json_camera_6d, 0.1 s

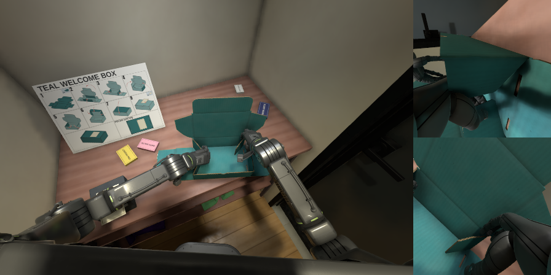R 156 33 710, -2 42 91, -12 -90 41, 61, tips 13 4 105, 18 75 106, 3 82 105, -10 76 102, -23 76 91. L -25 72 751, -9 -24 97, -99 -4 -10, 0, tips 9 -35 102, 17 -50 105, 3 -45 103, -10 -40 100, -23 -46 92. Base. Head 3 54. Camera 1504, 0 -58 -81
{"right": {"position": [0.156, 0.033, 0.710], "rotation": [-0.993, 0.098, -0.066, -0.117, -0.903, 0.412], "gripper": 0.061, "thumb": [0.013, 0.004, 0.105], "index": [0.018, 0.075, 0.106], "middle": [0.003, 0.082, 0.105], "ring": [-0.010, 0.076, 0.102], "little": [-0.023, 0.076, 0.091]}, "left": {"position": [-0.025, 0.072, 0.751], "rotation": [-0.062, 0.970, 0.235, -0.994, -0.039, -0.103], "gripper": 0.000, "thumb": [0.009, -0.035, 0.102], "index": [0.017, -0.050, 0.105], "middle": [0.003, -0.045, 0.103], "ring": [-0.010, -0.040, 0.100], "little": [-0.023, -0.046, 0.092]}, "base": [0.000, 0.000, 0.000], "head": [0.050, 0.950]}

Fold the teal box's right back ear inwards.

{"right": {"position": [0.184, 0.046, 0.672], "rotation": [-0.974, 0.186, -0.127, -0.223, -0.870, 0.439], "gripper": 0.072, "thumb": [0.012, -0.002, 0.105], "index": [0.018, 0.081, 0.105], "middle": [0.003, 0.083, 0.105], "ring": [-0.010, 0.081, 0.102], "little": [-0.023, 0.082, 0.089]}, "left": {"position": [-0.024, 0.075, 0.755], "rotation": [-0.072, 0.969, 0.236, -0.994, -0.050, -0.099], "gripper": 0.000, "thumb": [0.019, -0.070, 0.078], "index": [0.016, -0.026, 0.093], "middle": [0.004, -0.037, 0.099], "ring": [-0.010, -0.041, 0.100], "little": [-0.023, -0.047, 0.092]}, "base": [0.000, 0.000, 0.000], "head": [0.050, 0.950]}
